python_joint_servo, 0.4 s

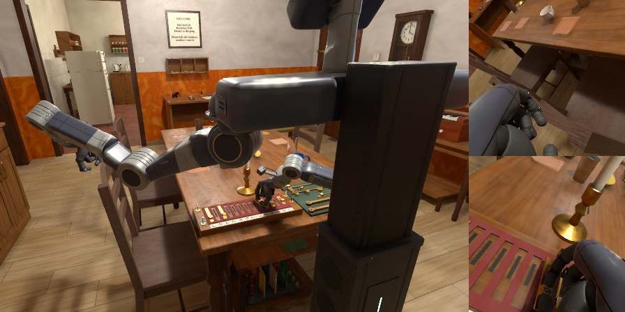R joints 54 20 -104 110 -3 -72 62, 395 4 807, -1 27 -96, 100 -1 -2, 1, tips 18 34 106, 20 57 108, 7 45 63, -10 42 56, -22 42 51. L joints 51 72 11 42 28 -107 -73, 491 588 1013, 0 -1 -100, -88 47 0, 13, tips 17 -27 107, 17 -67 108, 6 -43 74, -10 -40 66, -21 -39 60. Torso joints 575. Base. Camera -449 394 1375, 88 -30 -36, -32 -95 -1
right.servo_j([0.950, 0.340, -1.817, 1.916, -0.056, -1.259, 1.090])
right.gripper.move(0.001)
right.move_thumb(0.018, 0.034, 0.106)
right.move_index(0.020, 0.057, 0.108)
right.move_middle(0.007, 0.045, 0.063)
right.move_ring(-0.010, 0.042, 0.056)
right.move_little(-0.022, 0.042, 0.051)
left.servo_j([0.886, 1.260, 0.188, 0.732, 0.487, -1.865, -1.272])
left.gripper.move(0.013)
left.move_thumb(0.017, -0.027, 0.107)
left.move_index(0.017, -0.067, 0.108)
left.move_middle(0.006, -0.043, 0.074)
left.move_ring(-0.010, -0.040, 0.066)
left.move_little(-0.021, -0.039, 0.060)
torso.move(0.575)
base.move(0.000, 0.000, 0.000)

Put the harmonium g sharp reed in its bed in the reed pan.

right.servo_j([0.894, 0.284, -1.769, 1.904, -0.145, -1.329, 1.133])
right.gripper.move(0.000)
right.move_thumb(0.020, 0.042, 0.103)
right.move_index(0.021, 0.048, 0.102)
right.move_middle(0.007, 0.044, 0.064)
right.move_little(-0.021, 0.042, 0.051)
left.servo_j([0.885, 1.259, 0.188, 0.734, 0.487, -1.865, -1.271])
left.move_middle(0.006, -0.044, 0.074)
